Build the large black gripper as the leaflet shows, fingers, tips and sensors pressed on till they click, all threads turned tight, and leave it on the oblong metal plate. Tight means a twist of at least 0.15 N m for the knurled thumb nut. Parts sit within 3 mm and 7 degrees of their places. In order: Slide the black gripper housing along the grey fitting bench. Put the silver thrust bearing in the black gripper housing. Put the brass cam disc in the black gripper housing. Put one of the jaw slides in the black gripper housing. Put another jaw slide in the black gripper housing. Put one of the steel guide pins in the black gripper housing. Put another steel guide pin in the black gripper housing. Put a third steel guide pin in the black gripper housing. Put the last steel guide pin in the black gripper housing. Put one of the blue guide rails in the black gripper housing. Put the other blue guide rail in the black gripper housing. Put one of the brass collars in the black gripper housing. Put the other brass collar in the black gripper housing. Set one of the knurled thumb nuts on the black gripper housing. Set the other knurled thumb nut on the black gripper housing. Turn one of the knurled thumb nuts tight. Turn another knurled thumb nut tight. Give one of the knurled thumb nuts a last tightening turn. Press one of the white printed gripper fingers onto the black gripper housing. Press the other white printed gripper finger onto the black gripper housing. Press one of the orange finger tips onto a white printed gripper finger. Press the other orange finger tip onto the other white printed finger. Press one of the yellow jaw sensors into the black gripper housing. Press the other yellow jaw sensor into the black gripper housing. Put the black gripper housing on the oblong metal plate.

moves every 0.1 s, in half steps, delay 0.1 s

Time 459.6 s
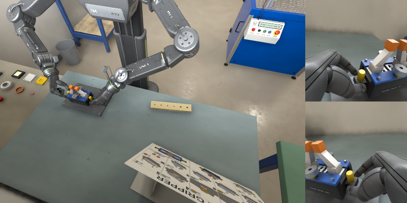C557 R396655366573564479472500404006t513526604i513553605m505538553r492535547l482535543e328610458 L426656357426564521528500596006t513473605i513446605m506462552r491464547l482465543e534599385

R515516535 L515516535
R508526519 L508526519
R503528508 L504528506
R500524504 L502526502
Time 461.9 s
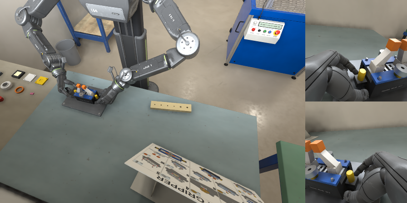C557 R399663371573564479473500404021t512516604i513562605m505537559r492533552l482533547e331615462 L428663363426564521528500596022t513484604i512437605m506463559r492466553l482467547e535606388

R496494502r500500502 L506494500
R486488505l500500501 L516486499l500500501
R479480508r500500501l500500501 L522480496r500500502l501500501
R475476510l500500501 L526476494l501500501
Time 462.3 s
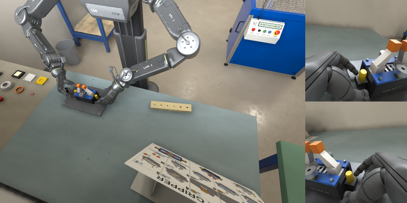C557 R397662371574564479473500404021t512516604i513562605m505536562r492534555l482533548e329613462 L430662362426564521527500596022t513485604i512437605m506464562r492466554l482467548e536604389

R471464512t500497500i499503500l501500502 L532466493t500503500i500497500r500500501l500500501e524462500
R463446513 L539446491l500500501e532444501
R455428516 L547428488t500502500l500500501
R453420516 L549420488
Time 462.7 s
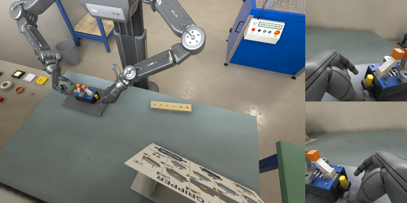C557 R392655373573565479472500404024t512513604i512565605m505536562r492534555l482533550e325605465 L435655361426564521527500596025t512487604i512435605m506463562r492466556l482467549e542596390

R453416518 L551416488
R451416518 L551416488
R459430515 L541430489
R477456510 L524456494
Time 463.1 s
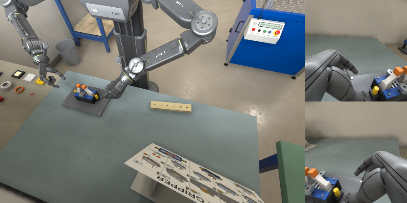C557 R383641376573565479472500404025t512513604i512565605m505536562r492534555l482533550e320593470 L444641358426564521527500596025t512487604i512434605m506463562r492466556l482467550e549584393

R492480505
hold
hold
R500500502
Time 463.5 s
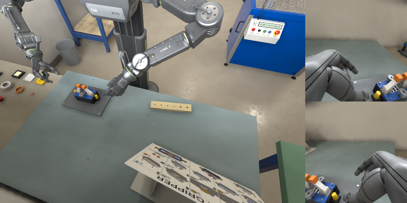C557 R381638376573564479473500404025t512513604i512565605m505536562r492534555l482533550e319590471 L446638358426564521527500596025t512487604i512434605m506463562r492466556l482467550e550582394

hold
hold
hold
hold
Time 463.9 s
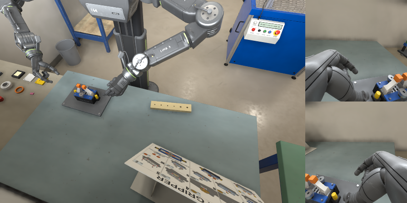C557 R381638376573564479473500404025t512513604i512565605m505536562r492534555l482533550e319590471 L446638358426564521527500596025t512487604i512434605m506463562r492466556l482467550e550582394

hold
hold
hold
hold
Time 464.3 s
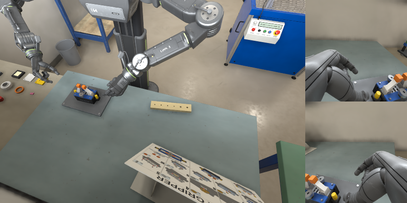C557 R381638376573564479473500404025t512513604i512565605m505536562r492534555l482533550e319590471 L446638358426564521527500596025t512487604i512434605m506463562r492466556l482467550e550582394

done
